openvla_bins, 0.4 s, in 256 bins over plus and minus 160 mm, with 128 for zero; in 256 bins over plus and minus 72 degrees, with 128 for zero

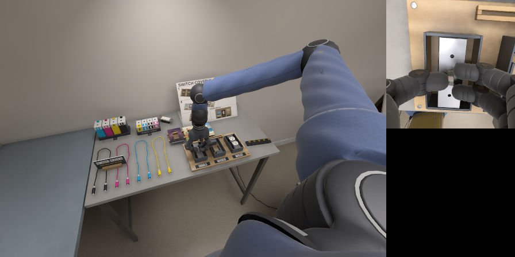R 29 122 929, 0 73 69, 96 -20 22, 3, tips 0 -13 156, 15 13 157, -15 13 157. Base. Head -32 43. Camera 1638, 0 -73 -69

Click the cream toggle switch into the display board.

121 99 112 132 143 145 14 128 116 133 128 137 131 128 137 131 128 128 128 128 128
